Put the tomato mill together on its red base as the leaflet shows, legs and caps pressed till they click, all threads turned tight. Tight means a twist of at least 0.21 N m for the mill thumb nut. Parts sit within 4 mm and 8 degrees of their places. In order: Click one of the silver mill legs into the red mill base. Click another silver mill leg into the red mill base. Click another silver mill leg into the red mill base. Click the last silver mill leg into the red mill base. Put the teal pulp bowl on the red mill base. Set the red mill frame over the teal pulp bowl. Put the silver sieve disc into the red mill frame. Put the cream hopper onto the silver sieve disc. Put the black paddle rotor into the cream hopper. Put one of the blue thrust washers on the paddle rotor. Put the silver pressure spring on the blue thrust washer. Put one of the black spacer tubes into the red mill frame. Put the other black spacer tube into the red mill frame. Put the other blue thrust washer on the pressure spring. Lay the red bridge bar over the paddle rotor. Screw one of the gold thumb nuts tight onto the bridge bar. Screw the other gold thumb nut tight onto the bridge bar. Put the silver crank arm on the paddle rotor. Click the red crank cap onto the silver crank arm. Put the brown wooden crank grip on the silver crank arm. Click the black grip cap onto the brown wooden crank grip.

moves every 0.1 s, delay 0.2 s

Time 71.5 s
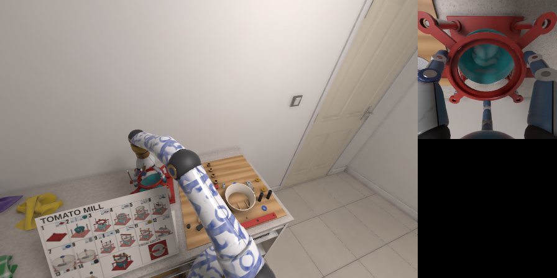C535 R423655380499600501402499521138t500420647i566537647m435537647e485580326

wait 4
R501498500
hold
hold
R501501500
R501503500
R501504500
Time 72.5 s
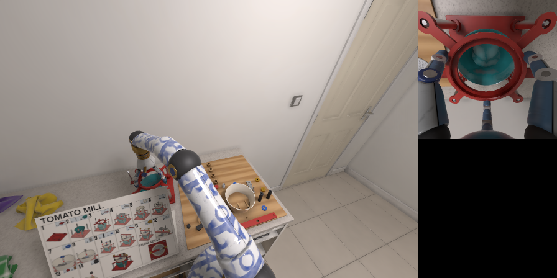C535 R423655380499600501402499521138t500420647i566537647m435537647e485580326

R501504500500499500500
Rm532482503
hold
Ri466479503
hold
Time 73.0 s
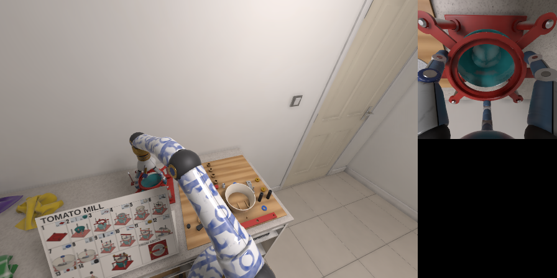C535 R423657380499600502402499521138t500420647i566538647m435537647e485580326

R500501501t500517504i475484504m525487503
Rt500506502i491495503m508496502
R501500501t500499500i500501500m499500500
Rt500499500i501501500m499501500
Rt500499500m498501500
R500496500500500500500t500498500i501500501
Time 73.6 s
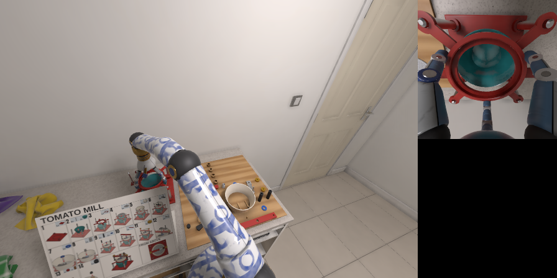C535 R423657380499600502402499520142t500418647i568539646m433538647e485580326

R500492500t500495498i504503499m495503499
R500485500t500495497i506504497m493504497
R500482500t500497498m494504497
R500488499
hold
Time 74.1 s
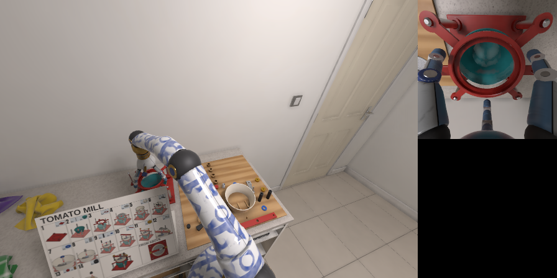C535 R423653380499600502402499520142t500413644i574542645m427541645e485579326

R500500500t500501500
hold
R502500500t500508502i498499501m502500501
R513499501t500513503i493496503m506497503
R524498503500501500500t500511502i490495503m509495503
R532498504500502500500t500505501i492495502m509495502
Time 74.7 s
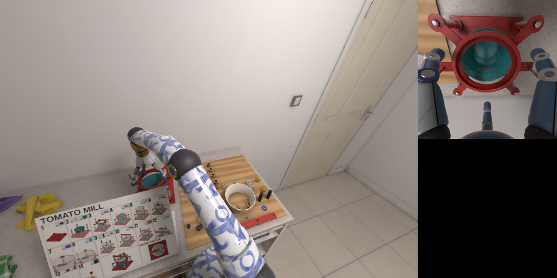C535 R424651380499600501402499520142t500418645i575543644m426543644e487577325

R533499505500502500500i491495501m510494500
R534499506500502500500t500503500i489494500m510494500
R534499507499503499500t500508500i490494500m509494500
R534500508499503499500t500508500i490494500m510494500
R533501511499503499500t500508500i490494500m510494500
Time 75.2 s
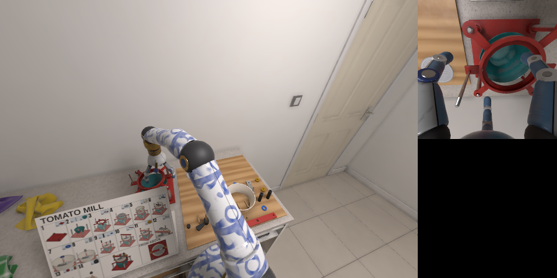C535 R441651383499600502403498524122t500428647i559534647m442534647e498568324

R532500513500503500500t500507500i489494500m510494500
R531502515500503500500t500507500i490494500m510494500
R529505517500503500500t500508500i490494500m510494500
R528508518499503499500t500509500i490494500m510494500
R525513518499503499500t500509500i490494500m510494500
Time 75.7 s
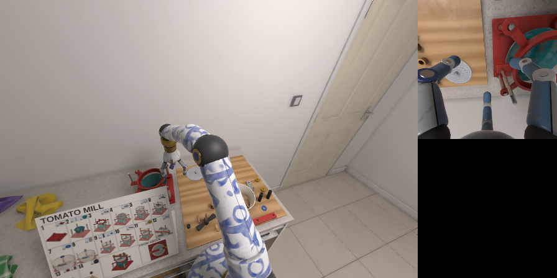C535 R458651390499600501404499529090t500441647i544525647m456525647e506566326

R522518518500503500500t500509500i490494500m511494500
R520521519500503500500t500509500i490494500m511494500
R518523519t500512500i489494500m511494500
R517524518500502500500t500512500i489494500m510494500
R516524518501502500500t500513500i495497500m505497500
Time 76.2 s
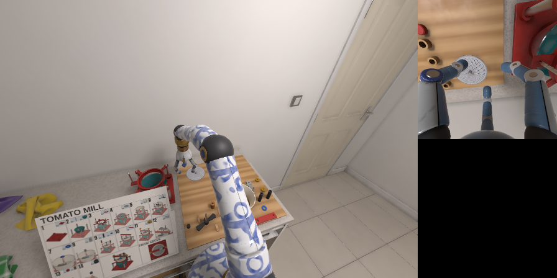C535 R470660399500600500406500534057t500455647i529516647m472516647e509572333

R516524518501502500500t500513500i495497500m504498500
R515523519t500510500i499499500
R515522518500501500500t500508497i488493495m512493495
R513519516t500503500i499499500m501500500
R508512509t500506498i494497497m506497497
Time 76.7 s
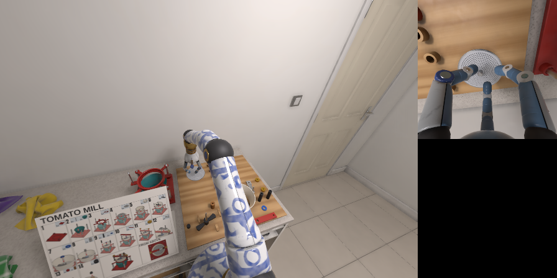C535 R479673409500600500407500536031t500475647i520511647m481511647e511582341

R503504503t500513495i487493493m513493493
Rt500500501i504502501m496502501
Ri508504504
R500501501500501500500
R498506503
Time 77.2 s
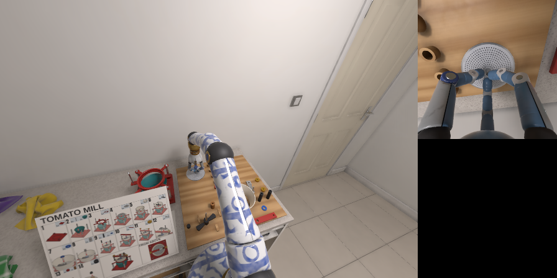C535 R482677412500600500407500537014t500482645i512507643m488507644e512585342

R497511506501501500500
R497513505
R499512502
R500507500
hold
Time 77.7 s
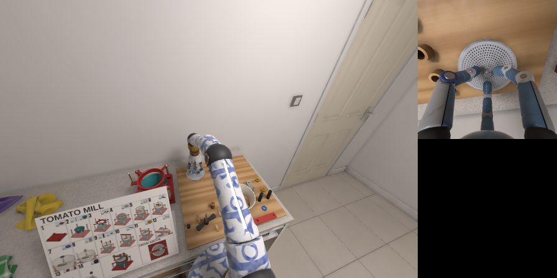C535 R481682414500600500408500538027t500478647i519511647m481511646e511589344

hold
R500499500
Rt500504500i497499500m502499501
Rt500506500i493496500m506496501
Rt500506500i495498500m509495500
Rt500506500i495497500m505497500
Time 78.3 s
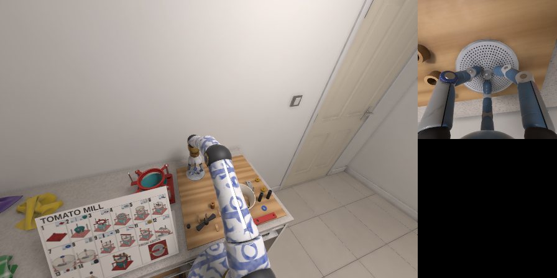C535 R481683414500600501408500538025t500480647i518510647m482511647e511589344

Rt500502499i498499499m502499499
Rt500509496i488493494m511494494
Rt500517491i479488487m521488487
Rt500523486i472484479m528484478
R500498500t500523486i472484478m528484478
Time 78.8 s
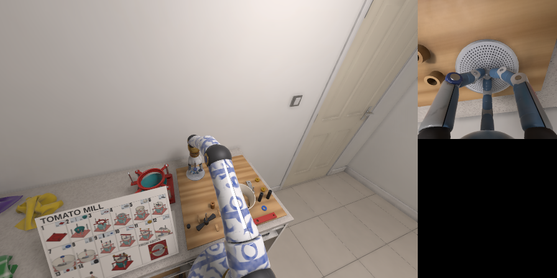C535 R481683414500600501408500538008t500488646i510506646m490506646e511589344

R500493500t500522487i474485480m526485480
R500486500t500521487
R500474500t500520488i475485481m525486481
R500462500
R501452500t500519489i476486482m524486482
R501447500
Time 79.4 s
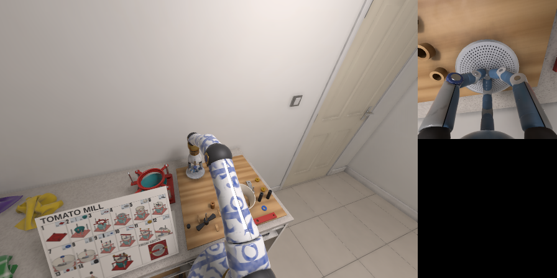C535 R481675414500600501408500538007t500488646i510506645m490506646e511584342

R500445501
R500445500
R501446500
R501448501
R501457501
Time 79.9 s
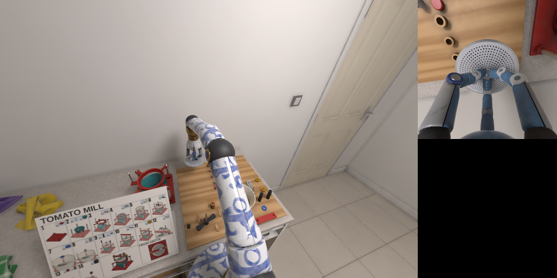C535 R481647414500600501408500538007t500488646i510506645m490506646e512578338

R500468500500500500500
R501483500
R501494500
hold
hold
